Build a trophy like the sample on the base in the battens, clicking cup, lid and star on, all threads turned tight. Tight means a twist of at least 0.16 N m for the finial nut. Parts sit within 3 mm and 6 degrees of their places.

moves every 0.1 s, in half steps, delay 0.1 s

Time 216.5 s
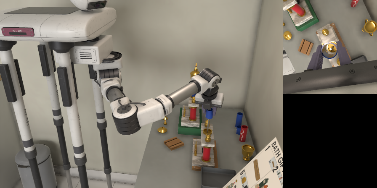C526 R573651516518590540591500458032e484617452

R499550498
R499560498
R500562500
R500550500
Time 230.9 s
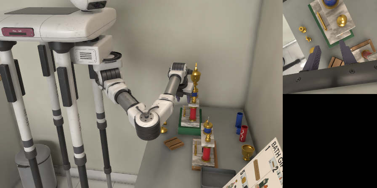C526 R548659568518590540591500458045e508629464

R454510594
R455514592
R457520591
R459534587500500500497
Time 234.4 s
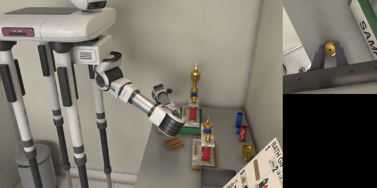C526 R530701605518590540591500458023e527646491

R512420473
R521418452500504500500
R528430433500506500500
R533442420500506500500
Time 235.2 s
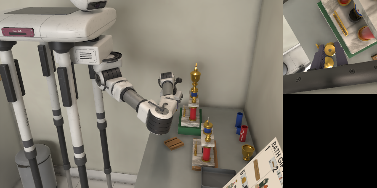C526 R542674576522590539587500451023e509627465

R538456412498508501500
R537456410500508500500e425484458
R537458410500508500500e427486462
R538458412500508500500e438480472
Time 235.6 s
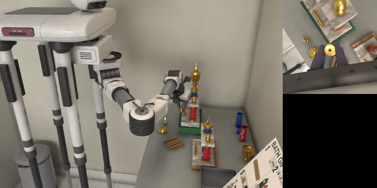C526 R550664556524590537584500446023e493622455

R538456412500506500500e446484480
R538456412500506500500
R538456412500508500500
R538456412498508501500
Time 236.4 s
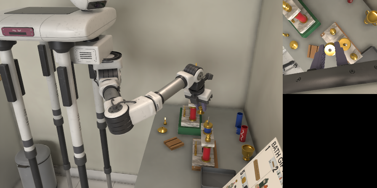C526 R566646517528590534578500437023e476615450

R515502465500504500500
R505512487
hold
R500502500
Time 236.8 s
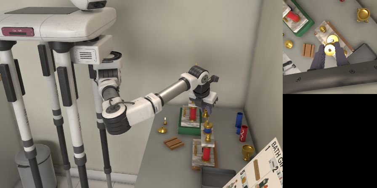C526 R568647513528590534577500436023e475615450

hold
hold
R519502514
R534506522
R527514517
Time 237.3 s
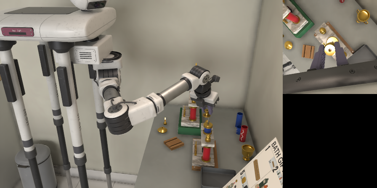C526 R572647515528590534577500436023e479615450

R511520506
R501522502500500500500
R498526501
R500534500
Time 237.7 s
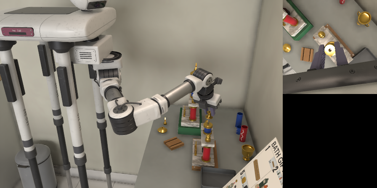C526 R573652516528590534577500436023e480617451

R500538500
R500534500
R500526500
R502514499
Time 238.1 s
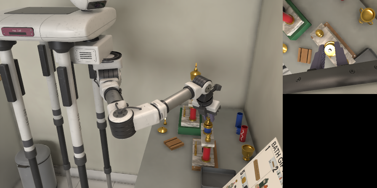C526 R573659516528590534577500436023e480621451

hold
hold
R500500500
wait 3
R500500500500500500510
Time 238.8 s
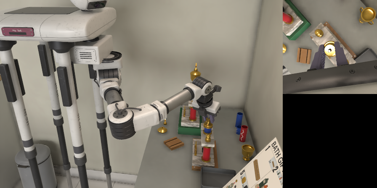C526 R573659516528590534577500436023e479621451

hold
hold
hold
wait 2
R500494500
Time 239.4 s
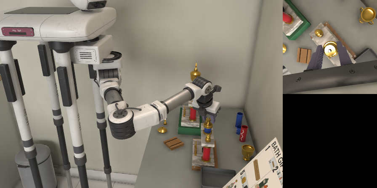C526 R573659516528590534577500436033e479621451

R500476500
R508460499500500500504
R527456497500502500500
R546476495500502500512
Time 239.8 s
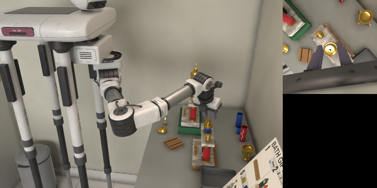C526 R576652516528590534577500436033e482617451

R566518491500504500500
R578550490500504500513
R580562489500504500500
R580562489500504500508
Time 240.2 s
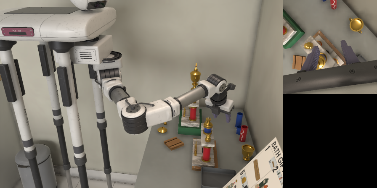C526 R592660514529590533575501434051e494619455

R582562488499504498500
R583562490499506498507
R582564488
R578562490499504498505
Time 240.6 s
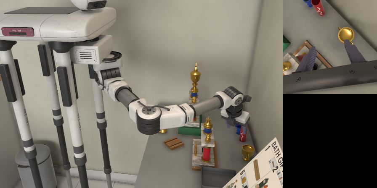C526 R610674511529590532573501432066e507625463

R570562489499504498500
R553556492499504498500
R531542495
R512526497
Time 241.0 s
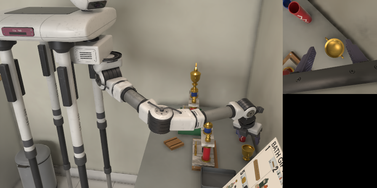C526 R621685510530590532571501430071e515629470

hold
R500502500
hold
hold
R498524494
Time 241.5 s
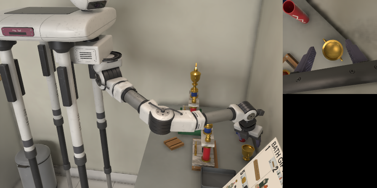C526 R621687510531590531571500430071e515630470

R498548490
R499550494
R499538498
R500520500
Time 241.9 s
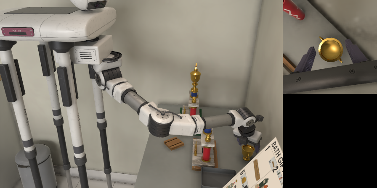C526 R621695508531590531571500430071e515635471

hold
hold
R500500500498500501460
R500500500500500500460
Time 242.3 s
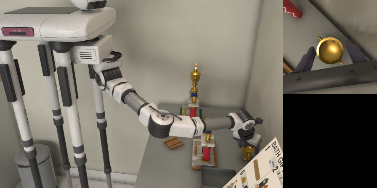C526 R621697508531590531571500430071e515635472

R500500500500500500460
hold
R500500500500500500460
R498500501500500500490
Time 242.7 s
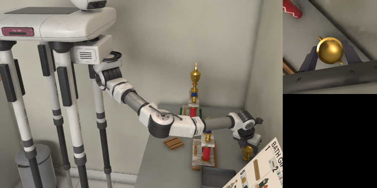C526 R621697508531590531571500430055e515635472

R498496501500500500490
R500478500500500500490
R500452500
R496426500
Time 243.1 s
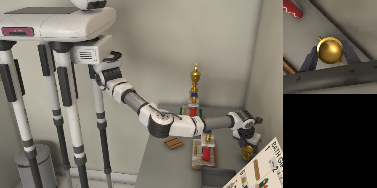C526 R621694509531590531571500430055e514633471

R491408500
R486402502
R478402501500498500500
R468406501e482460479
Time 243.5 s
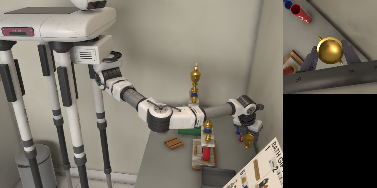C526 R618674509531590531571499430055e512622466

R460410502501498502500e475464478
R449416503501498502500
R440422502500496500500
R427432503
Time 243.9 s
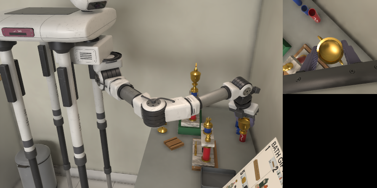C526 R609654509530590531572499431055e505614461

R418444503501496502500
R410456504501496502500
R406462504501496502500
R404466505503494501500
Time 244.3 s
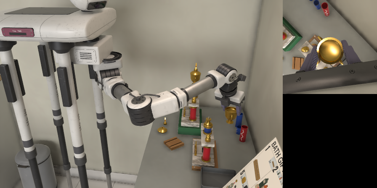C526 R590643510530590532574499433055e490610454

R406470504
R411476501501496502500
R421486504501496502500
R449500503
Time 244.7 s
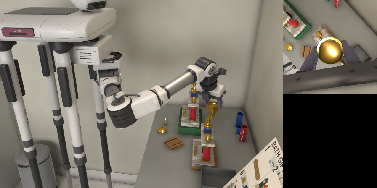C526 R570636510529590533576499435055e475609450

R477512501
R494512501
hold
hold
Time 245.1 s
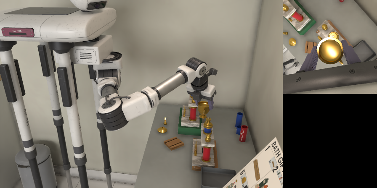C526 R565638511528590534577500436055e473611449

hold
R518502512
R537502525
R539506529
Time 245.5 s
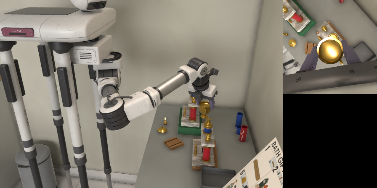C526 R569638513528590534577500436055e477610450

R531508521
R518512512
R506516504
R500518500
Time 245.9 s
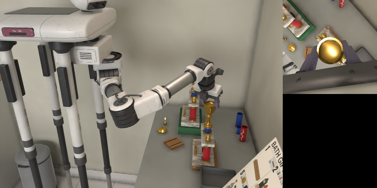C526 R574641516528590534577500436055e482610451

R499518498
R500518500
R500518500
R500522500
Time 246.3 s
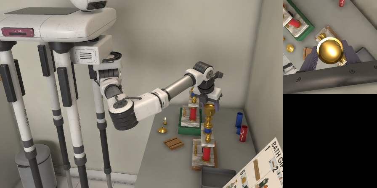C526 R574644516529590534577500436055e481612451

R500530500
R500530500
hold
hold
